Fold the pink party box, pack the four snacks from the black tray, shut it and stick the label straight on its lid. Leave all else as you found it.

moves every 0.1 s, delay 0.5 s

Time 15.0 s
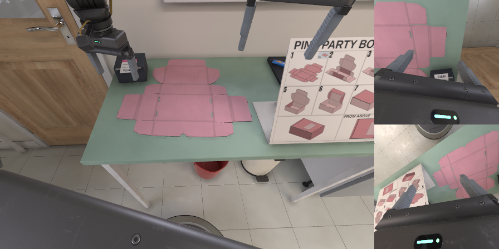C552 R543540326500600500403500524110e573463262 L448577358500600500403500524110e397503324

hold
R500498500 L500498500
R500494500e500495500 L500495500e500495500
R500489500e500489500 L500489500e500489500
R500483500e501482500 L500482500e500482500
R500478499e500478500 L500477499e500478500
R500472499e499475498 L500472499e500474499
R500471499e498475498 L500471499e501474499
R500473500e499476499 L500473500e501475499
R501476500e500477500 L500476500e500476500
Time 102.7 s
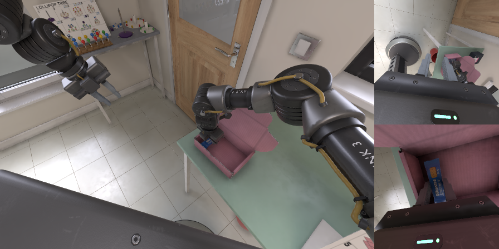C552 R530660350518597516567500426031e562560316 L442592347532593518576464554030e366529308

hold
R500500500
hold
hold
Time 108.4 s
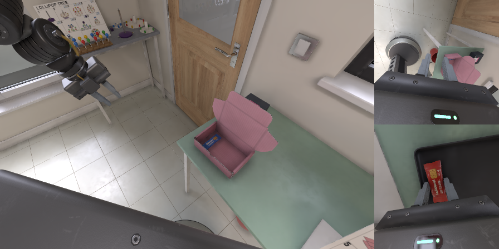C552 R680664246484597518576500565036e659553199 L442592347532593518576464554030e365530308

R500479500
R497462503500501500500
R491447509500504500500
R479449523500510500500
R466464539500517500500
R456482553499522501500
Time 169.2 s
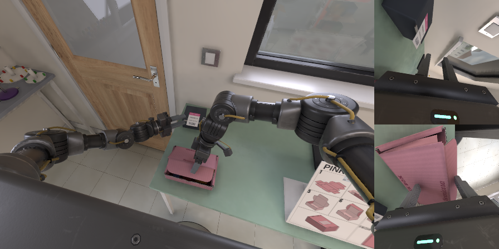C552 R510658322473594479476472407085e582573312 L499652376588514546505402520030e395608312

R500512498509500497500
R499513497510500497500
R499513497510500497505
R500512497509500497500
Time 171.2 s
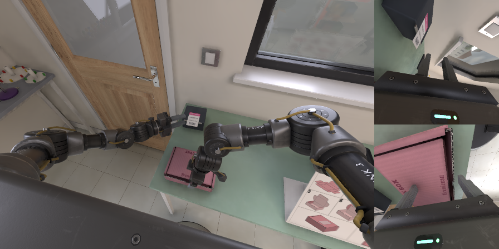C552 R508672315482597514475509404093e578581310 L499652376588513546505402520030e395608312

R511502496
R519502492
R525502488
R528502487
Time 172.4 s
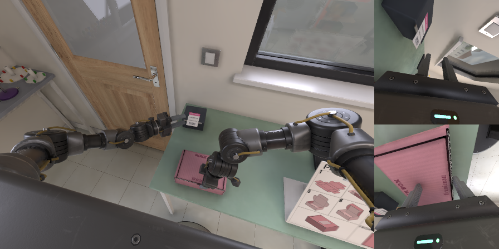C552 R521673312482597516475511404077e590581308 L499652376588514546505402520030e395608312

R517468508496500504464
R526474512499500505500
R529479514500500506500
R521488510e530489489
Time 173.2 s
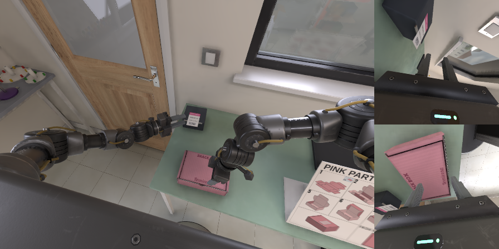C552 R528658311477597506475500403062e602570307 L499652376588513546504402520030e395608312

hold
hold
R501501499 L502500500
L501500500
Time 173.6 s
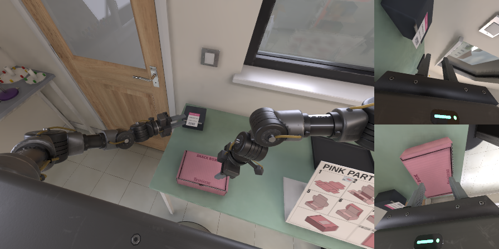C552 R532655314473596507475500403060e608567305 L498652376588514546505402520030e394608312

hold
hold
R501500500
hold
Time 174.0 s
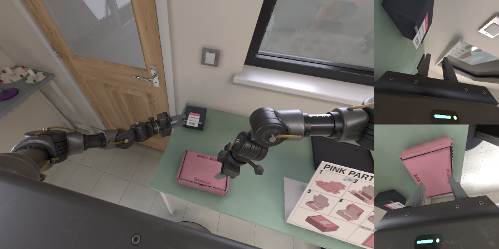C552 R533654314473596507475500403060e609567305 L499652376588514546505402520030e395608312

L501507499502496500500
L502521497507488499500e514523485
L503534494510480499500
L504539493512476500500
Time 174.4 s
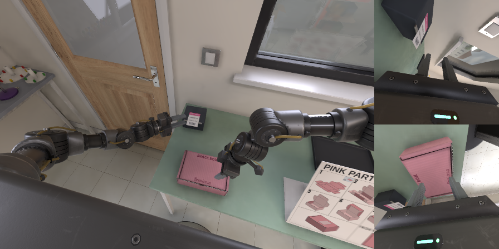C552 R533655314473596507475500403060e609567305 L499652376588513546505402520030e395608312

L506534497510478500503
L509525504507484500500
L513514512504490500496
L515507516
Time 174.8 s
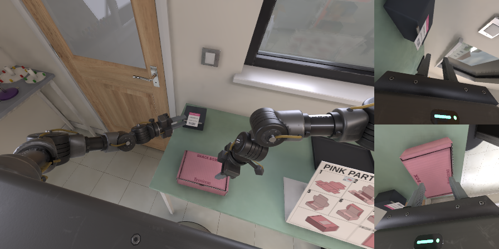C552 R533655314473596507475500403060e609567305 L499655376585512551503402517030e397611310

L514503516
L510501512
L507500507500500500486
L503500504
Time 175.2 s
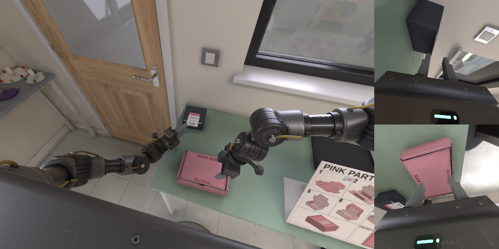C552 R533655314473596507475500403060e609567305 L501666375571504571500400506030e411626300

L502500502500500500488
hold
hold
hold
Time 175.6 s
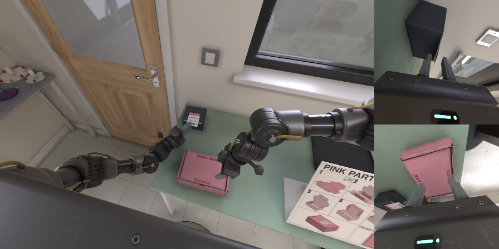C552 R533655314473596507475500403060e609567305 L506669380567503575500400504026e420628300

hold
L501500500500500500500
hold
hold
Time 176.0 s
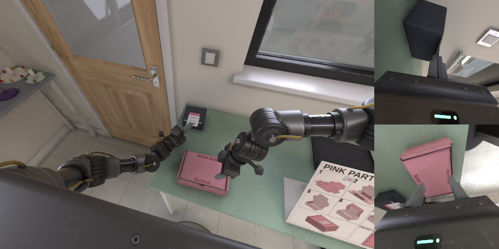C552 R533655314473596507475500403060e609567305 L507669382566503575500400503000e421628301

R507502510499499495476 L500492500501500500500
R514504521498499490460 L500483500
R518506528497499486460 L500472500
R516506526497500487467 L498465499
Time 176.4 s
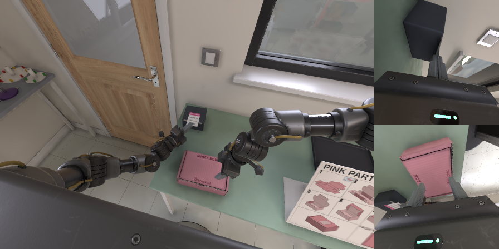C552 R533655314473596507475500403060e609567305 L507669382566503575500400503000e421628301

R511504518498500491500 L498455492499501500500
L499452482e469483507
L504462465e476492497
R501499499500500499500 L511479449e488504486
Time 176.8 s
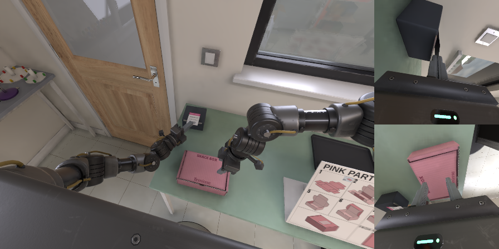C552 R536656319481598505476500403038e606566306 L507666382566502575500400502000e419628302

L515494439e498515476
L516499437e503518472
L516500438501501499500
L516501437
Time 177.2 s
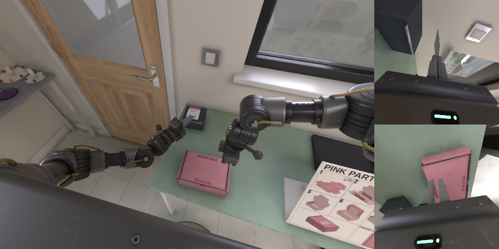C552 R540657324491600502476500403012e600563309 L507652379566503575501400504000e410622304

L516501437
R500500499 L517501436500501500500
L516500438e513518464
L516502439500501500500e515516464
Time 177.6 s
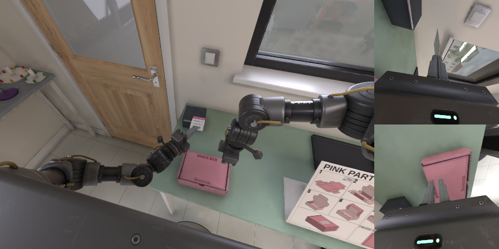C552 R540657325492600502476500403012e599563310 L512646356567503574501400504000e406626297

L515511443
L514524453
L510542471
L506551489
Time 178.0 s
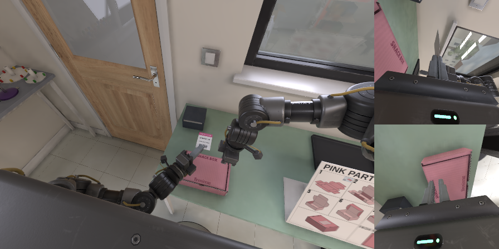C552 R540657325492600502476500403012e599563310 L518647332568503574501400503000e410633284

L502540499
L500519501
hold
L500500500
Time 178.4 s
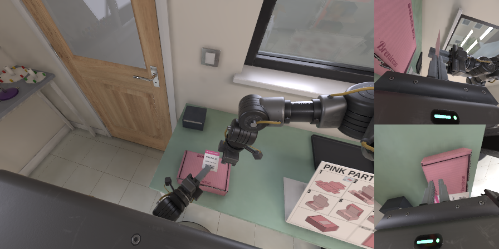C552 R540657324492600502476500403012e599563310 L524652313568503573501400503000e416639270

hold
hold
L500500500
R499501501 L499500500
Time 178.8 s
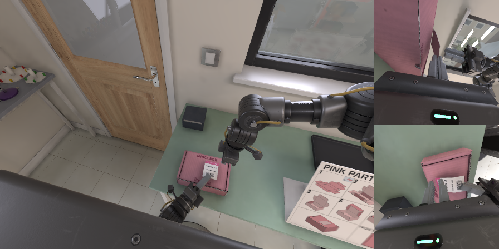C552 R540657324492600502476500403012e599563310 L525665311568502573500400503000e420641265

L499500500
R499500500
hold
hold
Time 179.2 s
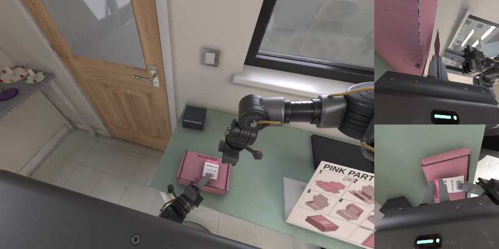C552 R540657324492600502476500403012e599563310 L525665311568503573501400503000e420641265

hold
R490508503500500500496 L499503501495500501500
R479516505500500500488 L499505501489500503500
R472522506 L498505502486500504500e492497509
R474521507 L498504502487500504500
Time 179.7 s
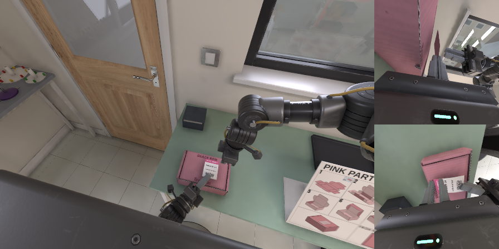C552 R540657325492600502476500403012e599563310 L525665311568503573501400503000e420641265

R482522505e480514502 L499504501490501503500
R491522503e487513500 L501503500
R497519500e493510499 L501502500498500500500
R500513500e497508499 L501501500
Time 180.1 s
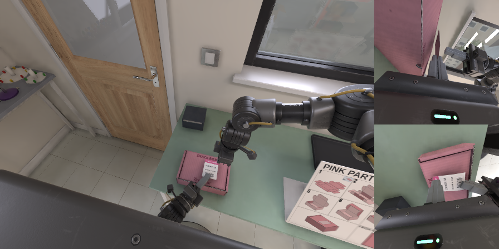C552 R535661326492600502476500403000e595565311 L524666312568511573503401512000e419640266

R500508500
R500505500
hold
L500499500500500500514
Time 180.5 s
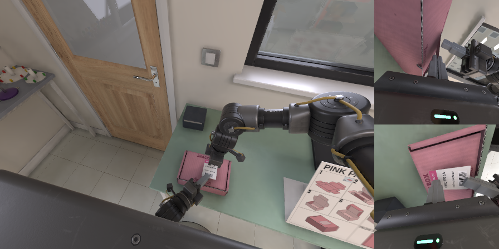C552 R529669327492600502476500403000e587571312 L524667312568521570506403523000e417639268

L499498499500500500509
L498497498500500500510
L495496495
L490495489
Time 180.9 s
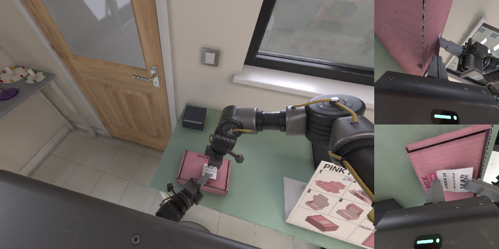C552 R529671327492600502476500403000e586573312 L524667312568521571505403523000e418640269

L482493482
R500503500500500501514 L476491478499500500506
R500498499500500501507 L467487484
R499494496500500500513 L461484494498500501507
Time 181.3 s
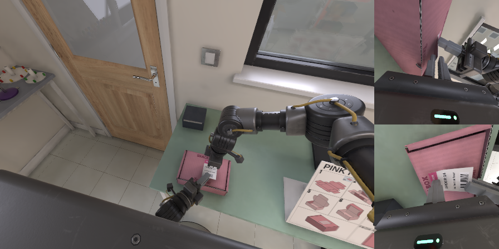C552 R529671327492600502476500403000e586573312 L524667312568521571506403523009e417640269

R497492487500500500500 L457482501497500501500
R493495478 L457482501496500501507e458477507
R494502478 L457482501497500500500e459475508
R496508484 L460483500497500500500e461474507
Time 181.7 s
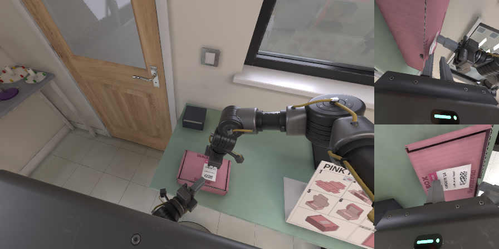C552 R529671327492600503476500403000e586573312 L518664306568521570506403523016e412638265

R499510493 L473489500e474482504
R500508498 L488494501
hold
R501503500 L501500501
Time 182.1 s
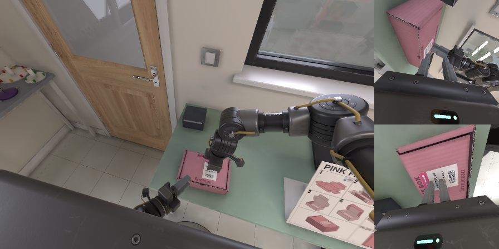C552 R527669322491600503476500403013e587572311 L501657304568525569507404528030e397632264

R500499499
R500494497
R498492490
R497494485
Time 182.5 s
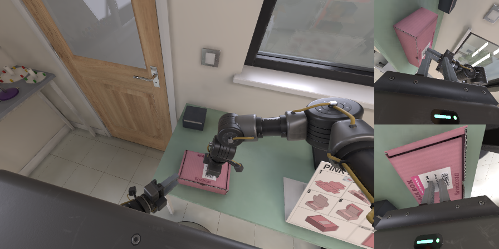C552 R527672319491600503476501403013e587575311 L492654304568527569507405530030e386625267

R496501484
R497508490
R499510495
R500508500
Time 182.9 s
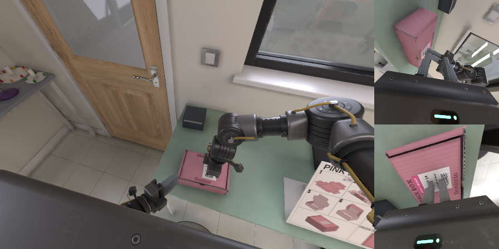C552 R527671318491600503476500403013e587575311 L492654304568527569507405530030e386625266

R500504500
R501502500499500500505
R504487499
R510471497499500500510
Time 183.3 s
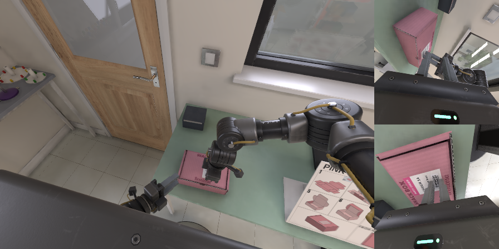C552 R525671314491600503476500403013e587576311 L492654304568527569507405530030e386625267

R522463494e526471501
R534468488500500500508e535473496
R542475486e542477491
R543477485500500500509e545480487
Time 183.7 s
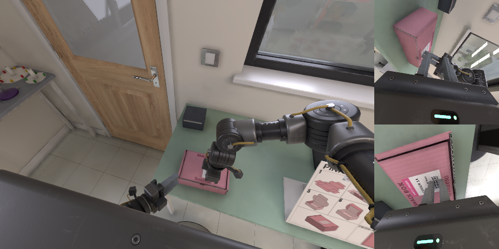C552 R525672314491600502476500403013e586577311 L492654304568527569507405530030e386625267

R543478486e543479485
R541479487
R528486491
hold
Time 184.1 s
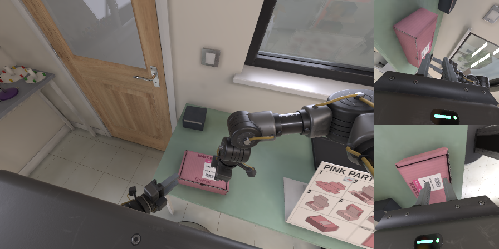C552 R535660311491600502476500403031e595568311 L493654304568527569507405530030e386625266

R502499499
hold
hold
hold
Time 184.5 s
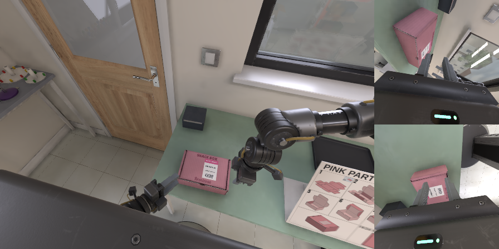C552 R548653306491600503476500403040e610560305 L492654304568527569507405530030e386625266

hold
L500500499
hold
hold
